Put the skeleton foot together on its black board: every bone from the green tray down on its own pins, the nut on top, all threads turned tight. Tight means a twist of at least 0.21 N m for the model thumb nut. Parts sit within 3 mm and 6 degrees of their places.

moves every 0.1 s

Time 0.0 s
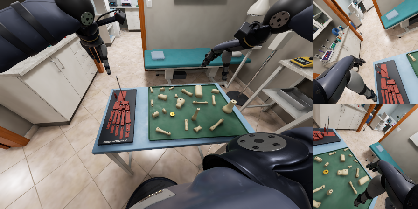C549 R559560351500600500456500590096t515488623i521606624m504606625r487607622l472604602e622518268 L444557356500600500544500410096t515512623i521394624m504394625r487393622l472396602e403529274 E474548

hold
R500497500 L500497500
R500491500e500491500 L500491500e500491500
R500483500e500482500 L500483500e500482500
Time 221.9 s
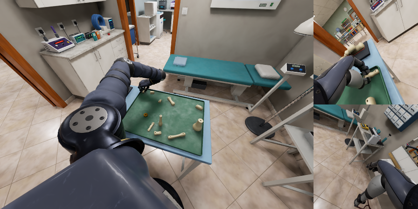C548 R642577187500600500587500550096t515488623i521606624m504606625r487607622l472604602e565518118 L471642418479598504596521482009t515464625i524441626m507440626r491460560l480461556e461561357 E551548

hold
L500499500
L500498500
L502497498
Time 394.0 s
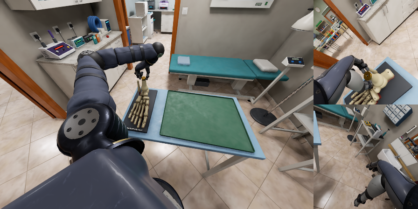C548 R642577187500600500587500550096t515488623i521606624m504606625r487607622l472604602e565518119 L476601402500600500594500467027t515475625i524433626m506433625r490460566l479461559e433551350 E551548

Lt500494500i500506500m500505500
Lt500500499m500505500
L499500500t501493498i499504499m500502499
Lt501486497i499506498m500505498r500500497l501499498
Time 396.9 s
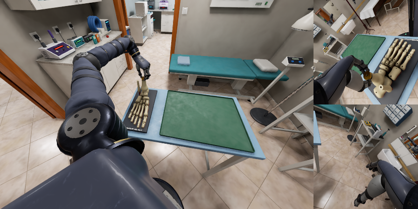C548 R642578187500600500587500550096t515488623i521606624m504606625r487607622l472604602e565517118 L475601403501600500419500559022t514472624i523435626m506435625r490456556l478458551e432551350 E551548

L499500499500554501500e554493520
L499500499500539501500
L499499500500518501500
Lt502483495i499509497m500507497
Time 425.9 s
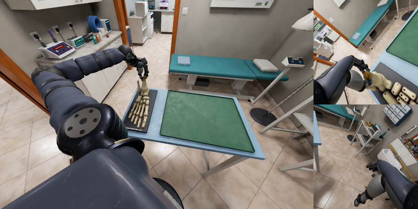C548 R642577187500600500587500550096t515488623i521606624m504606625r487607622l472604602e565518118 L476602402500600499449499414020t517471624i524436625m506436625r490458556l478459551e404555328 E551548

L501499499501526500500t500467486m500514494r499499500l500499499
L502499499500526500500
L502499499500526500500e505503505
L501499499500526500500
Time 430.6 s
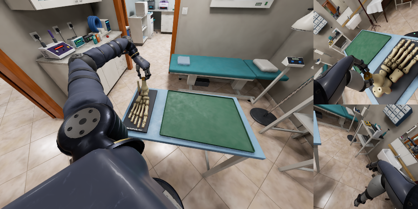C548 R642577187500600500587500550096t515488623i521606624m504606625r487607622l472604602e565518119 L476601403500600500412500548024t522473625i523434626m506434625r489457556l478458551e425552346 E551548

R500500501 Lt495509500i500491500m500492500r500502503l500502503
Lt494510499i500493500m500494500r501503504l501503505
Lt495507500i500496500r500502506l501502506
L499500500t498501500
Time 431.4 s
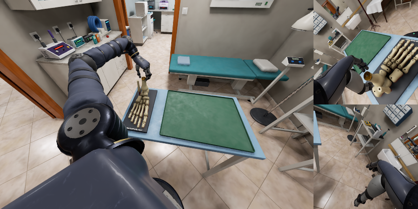C548 R642577187500600500587500550096t515488623i521606624m504606625r487607622l472604602e565518118 L476601403500600500412500548040t515481624i523426626m506426625r490460564l479461559e425552346 E551548

L500490500r500500502l500500501
L500488499
L500487499
L500484499
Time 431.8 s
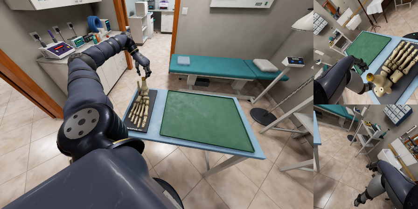C548 R642577187500600500587500550096t515488623i521606624m504606625r487607622l472604602e565518119 L475596402500600500412500548040t515481624i523426626m506426625r490460566l478461560e425552346 E551548

L501481498500499500500
L507479492
L513479484
L521484476
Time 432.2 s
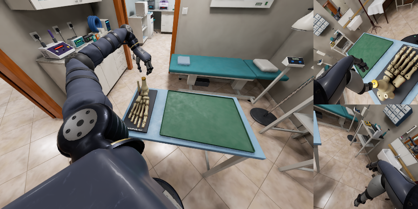C548 R642577187500600500587500550096t515488623i521606624m504606625r487607622l472604602e565518118 L480587398500600500412500547040t515481624i523426626m506426625r490460566l478461560e424551345 E551548

L526491471
L527494469
L526495471
L521496477
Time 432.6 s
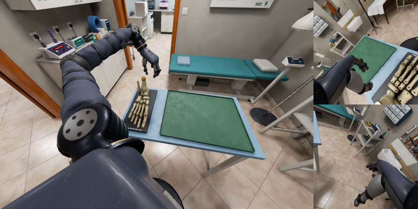C548 R642577187500600500587500550096t515488623i521606624m504606625r487607622l472604602e565518119 L490585387500600500412500547040t515481624i523426626m506426625r490460566l478461560e420552343 E551548

L515497483
L508498491
R500500500
L500500500
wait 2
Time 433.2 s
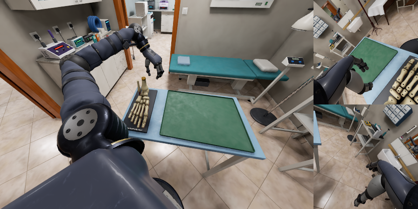C548 R642577187500600500587500550096t515488623i521606624m504606625r487607622l472604602e565518119 L494584382500600500412500547040t515481624i523426626m506426625r490460566l478461560e420552343 E551548

hold
hold
L500501500
hold
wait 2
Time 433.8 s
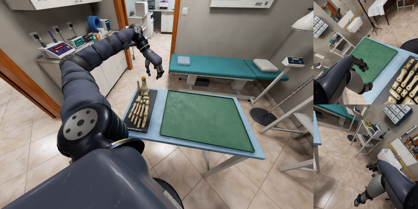C548 R642577187500600500587500550096t515488623i521606624m504606625r487607622l472604602e565518119 L494584382500600500412500547040t515481624i523426626m506426625r490460566l478461560e420552343 E551548

hold
hold
hold
hold
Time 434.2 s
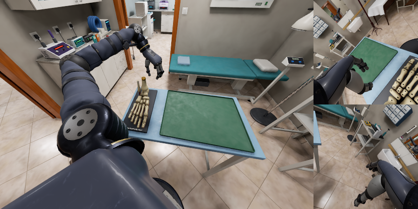C548 R642577187500600500587500550096t515488623i521606624m504606625r487607622l472604602e565518119 L494584382500600500412500547040t515481624i523426626m506426625r490460566l478461560e420552343 E551548

hold
hold
hold
hold
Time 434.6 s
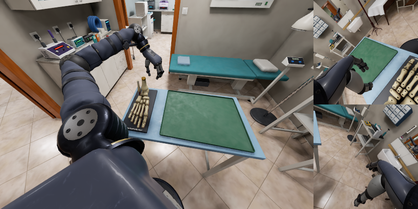C548 R642577187500600500587500550096t515488623i521606624m504606625r487607622l472604602e565518119 L494584382500600500412500547040t515481624i523426626m506426625r490460566l478461560e420552343 E551548

done
